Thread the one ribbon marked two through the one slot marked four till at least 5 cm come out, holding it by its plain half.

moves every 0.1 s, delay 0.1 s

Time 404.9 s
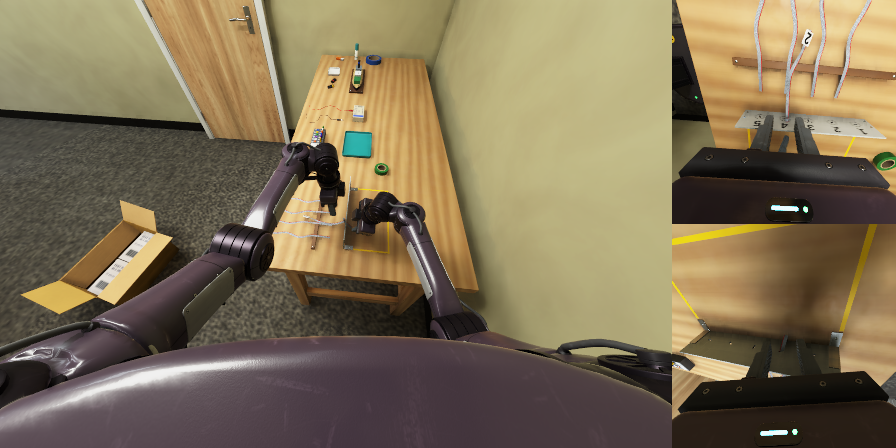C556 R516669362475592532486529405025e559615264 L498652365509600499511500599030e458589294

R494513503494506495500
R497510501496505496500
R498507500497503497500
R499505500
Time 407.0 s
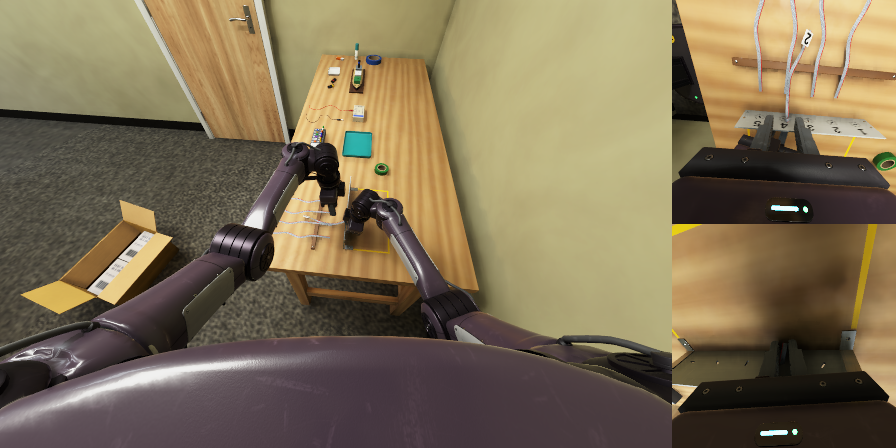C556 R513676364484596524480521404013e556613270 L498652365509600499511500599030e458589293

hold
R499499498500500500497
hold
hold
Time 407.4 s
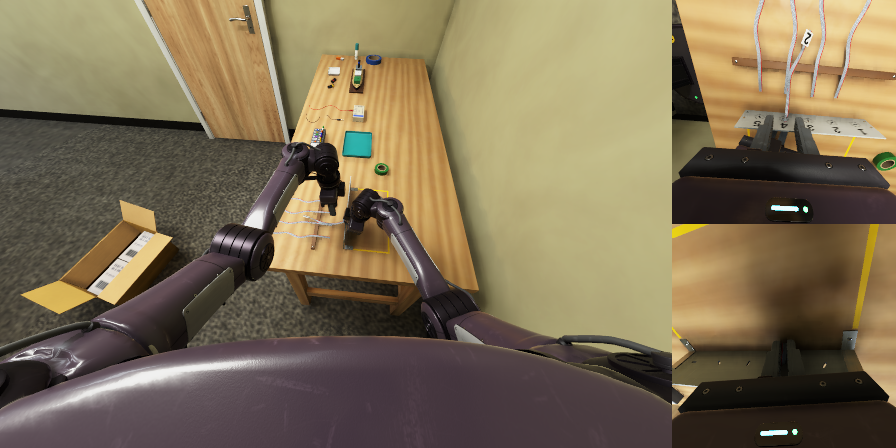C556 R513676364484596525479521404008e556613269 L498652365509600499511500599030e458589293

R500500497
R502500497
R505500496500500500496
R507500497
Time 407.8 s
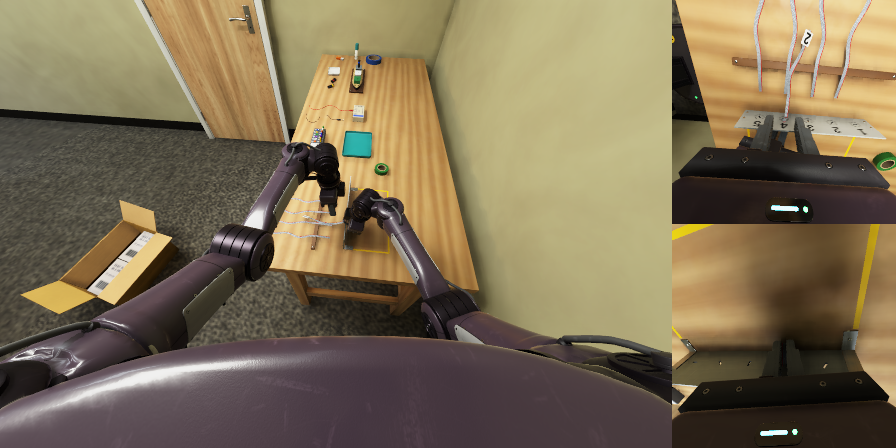C556 R514676364484596524479521404001e557613269 L498652365509600499511500599030e458589293

R509499498
R511498498
R512499498
R513499498
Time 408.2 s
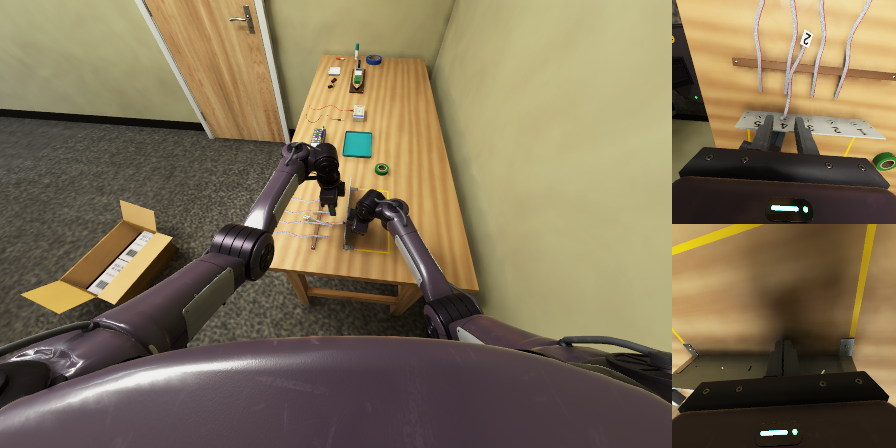C556 R518676363484596525479521404001e559613268 L498652365509600499511500599030e458589293

R512498497
R511499497
R510499498
R507498499
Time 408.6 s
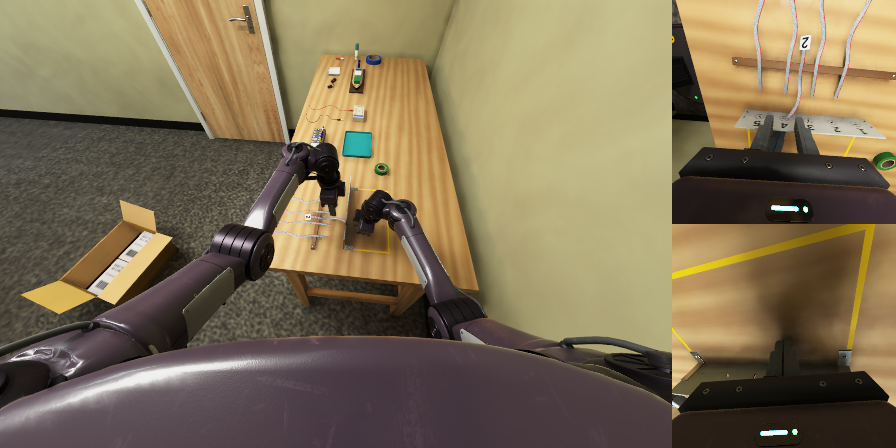C556 R523676363484596525479521404001e560614266 L498652365509600499511500599030e458589293

R504498499
hold
hold
hold
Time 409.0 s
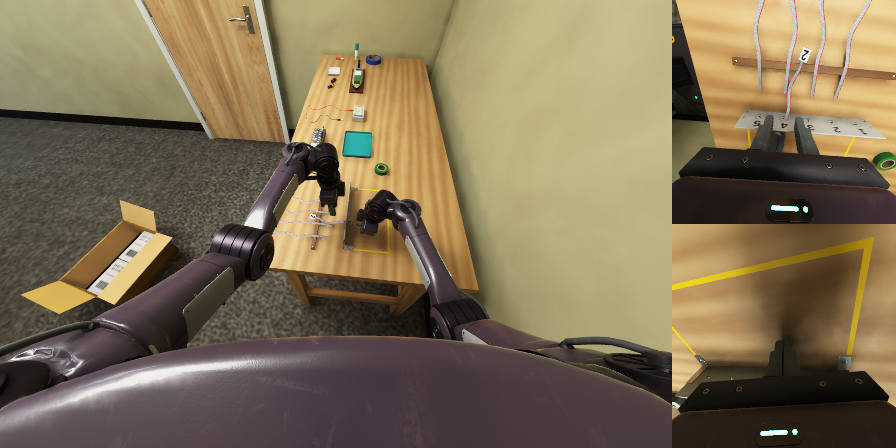C556 R525676363484596525479521404001e560614266 L498652365509600499511500599030e458589293

hold
hold
hold
hold
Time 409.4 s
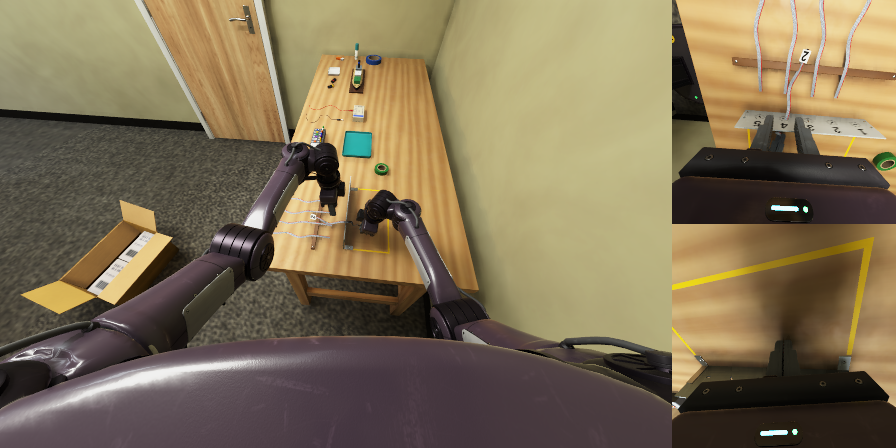C556 R525676363484596524479521404001e560614266 L498652365509600499511500599030e458589293

hold
hold
hold
hold
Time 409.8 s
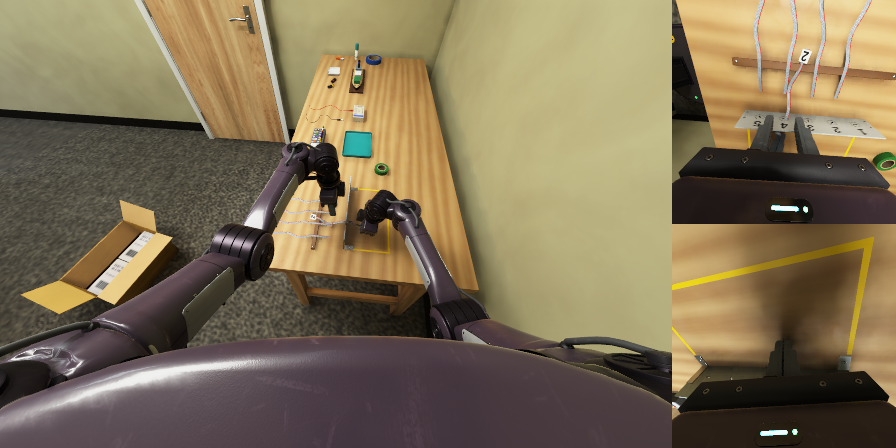C556 R525676363484596525479521404001e560614266 L498652365509600499511500599030e458589293

hold
hold
R500499498500500500529
hold
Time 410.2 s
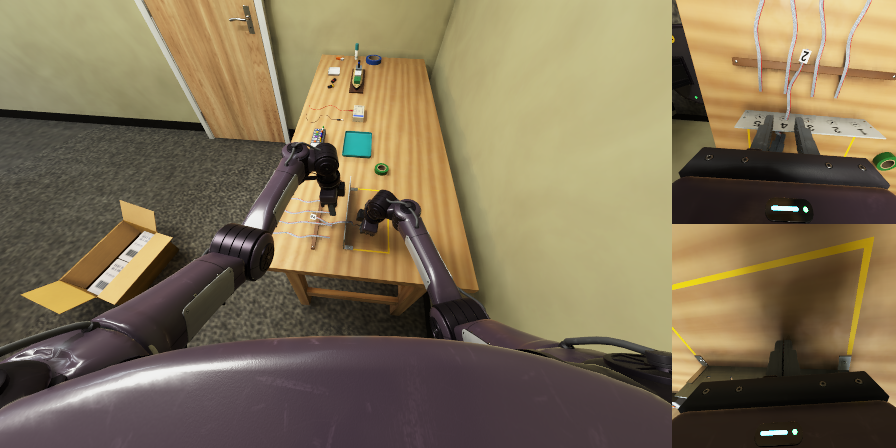C556 R525676363484596525479521404001e560614266 L498652365509600499511500599030e458589293

hold
hold
hold
hold
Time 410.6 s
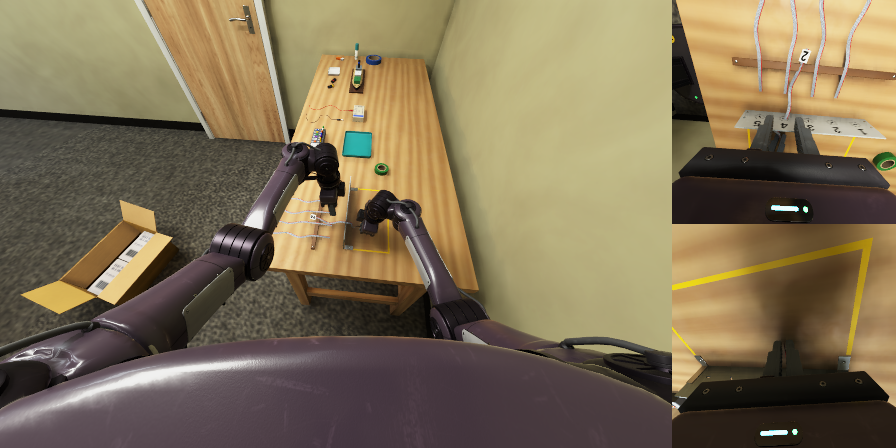C556 R525676363484596524479521404020e560614266 L498652365509600499511500599030e458589293

hold
hold
R500498499
R501493498
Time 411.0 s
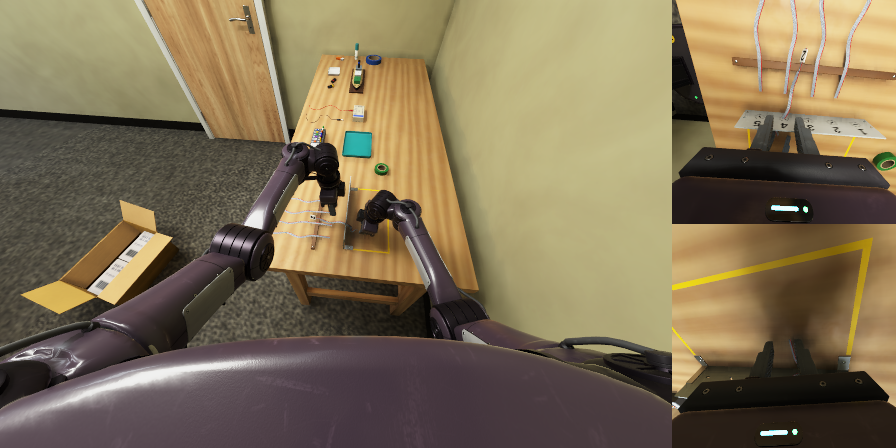C556 R525676363484596524479521404030e560614266 L498652365509600499511500599030e458589293

R502487497
R504481495
R508476494
R512471494
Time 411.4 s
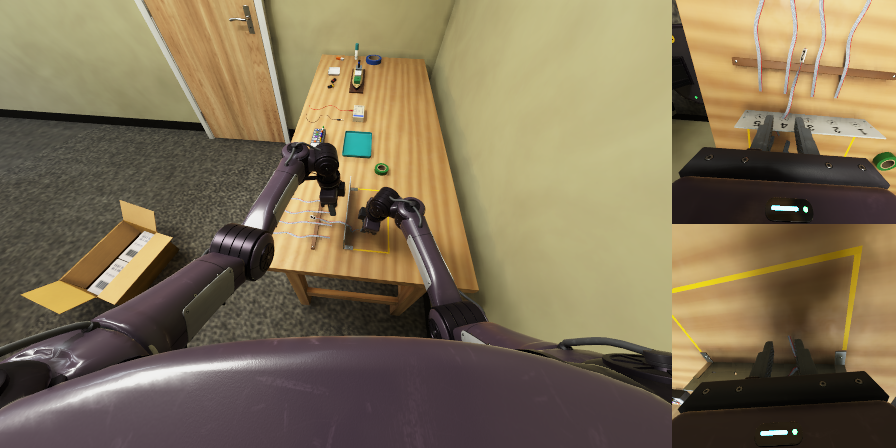C556 R526670362484596525479521404030e558615264 L498652365509600499511500599030e458589293

R515468494
R516470494
R515475494
R513481495
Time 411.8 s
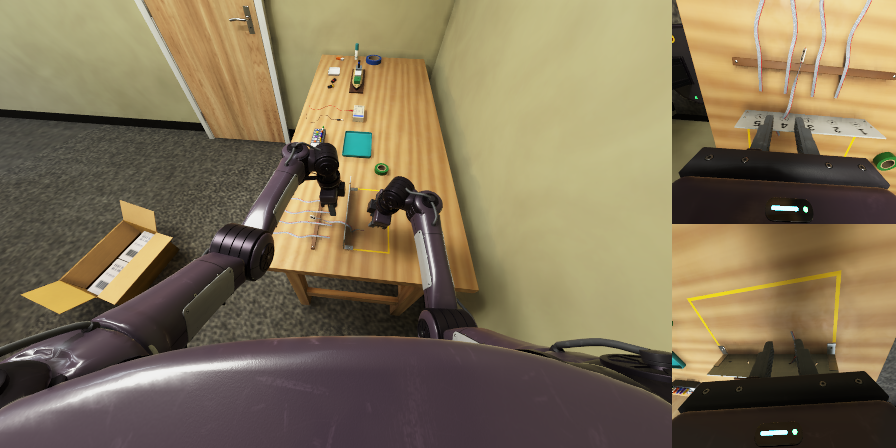C556 R533657360484596525479521405030e550615263 L498652365509600499511500599030e458589294

R509486497
R504492498
hold
hold
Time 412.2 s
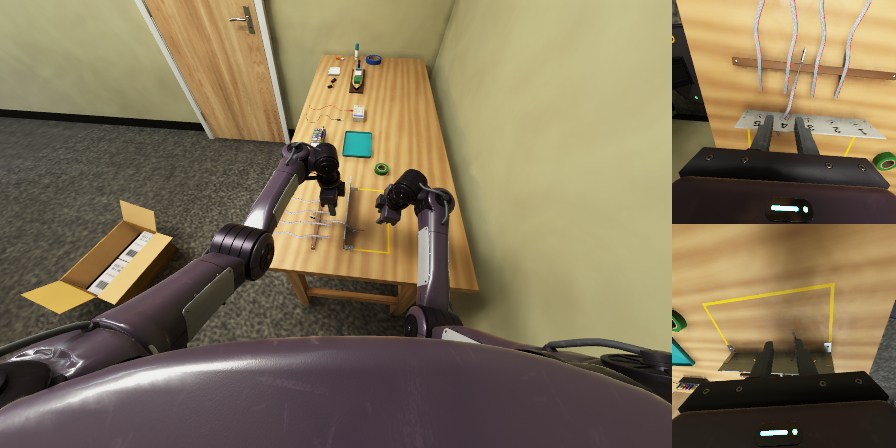C556 R537652359484596525479521404030e546615263 L498652365509600499511500599030e458589294

hold
R500499499
hold
hold
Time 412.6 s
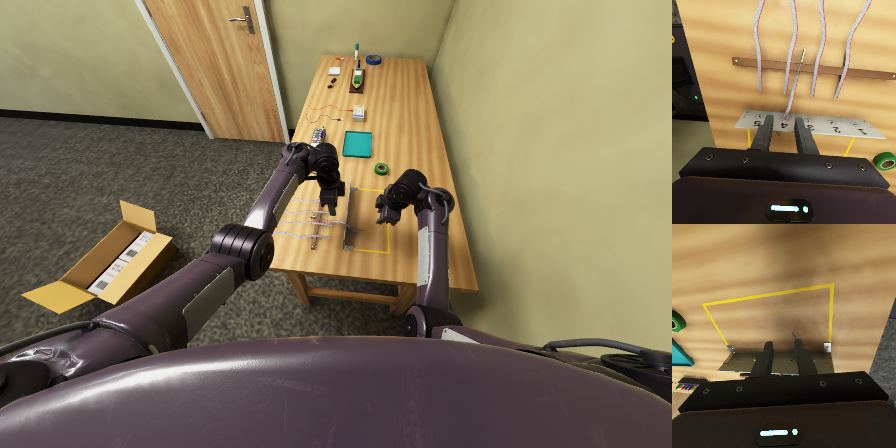C556 R537652359484596524479521404030e546615263 L498652365509600499511500599030e458589293

hold
hold
hold
hold
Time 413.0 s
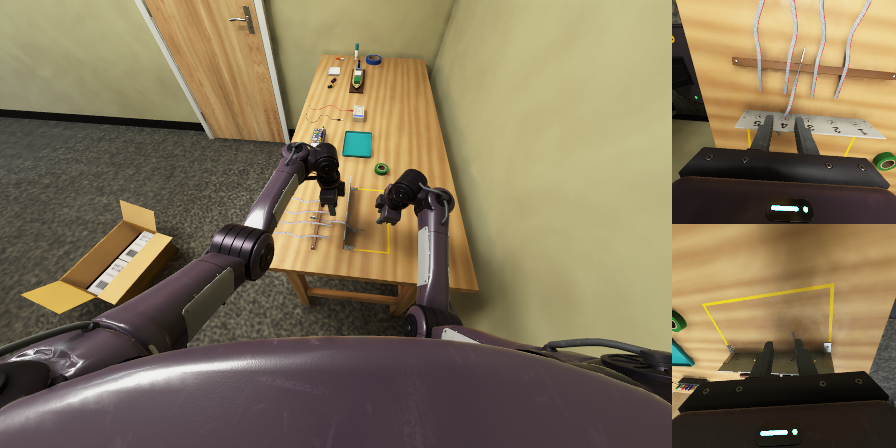C556 R537652359484596524479521404030e546615263 L498652365509600499511500599030e458589293

hold
hold
hold
hold
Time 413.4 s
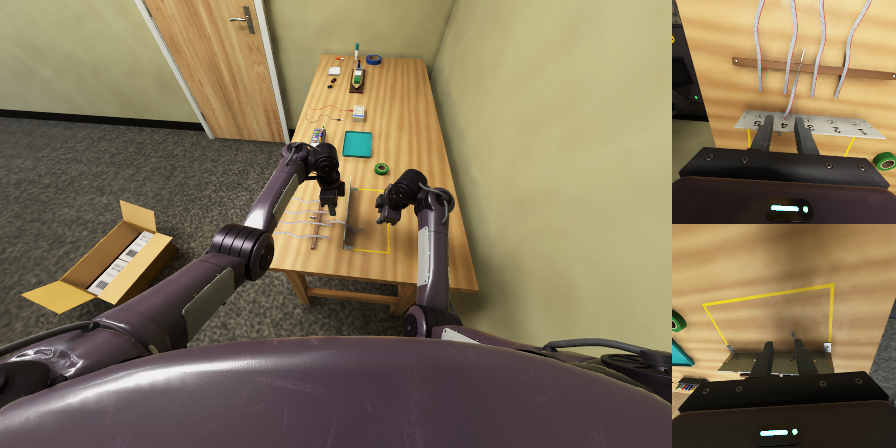C556 R537652359484596524479521404030e546615263 L498652365509600499511500599030e458589293

hold
hold
hold
hold
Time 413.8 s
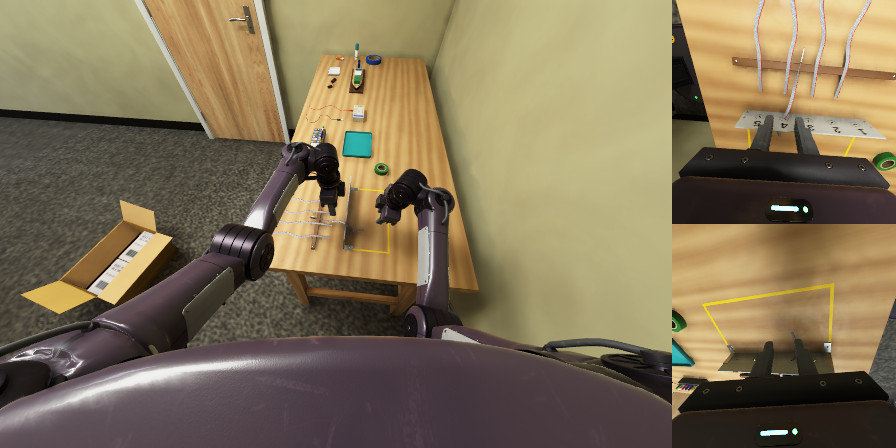C556 R537652359484596524479521404030e546615263 L498652365509600499511500599030e458589293

hold
hold
hold
hold
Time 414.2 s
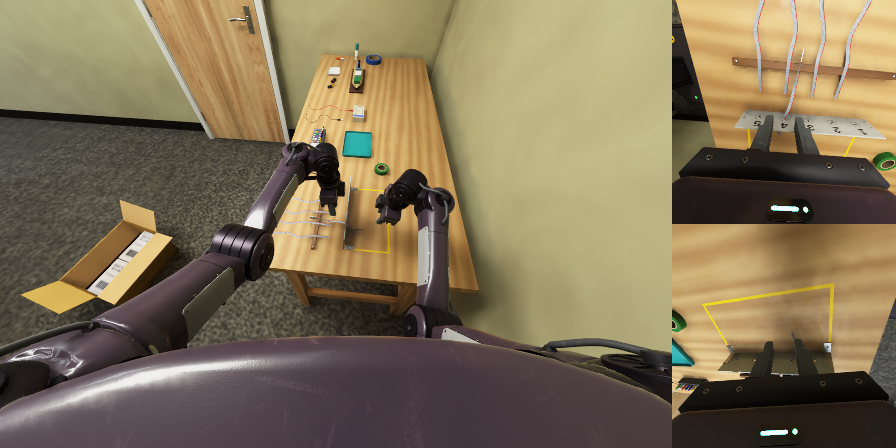C556 R537652359484596524479521404030e546615263 L498652365509600499511500599030e458589293

done
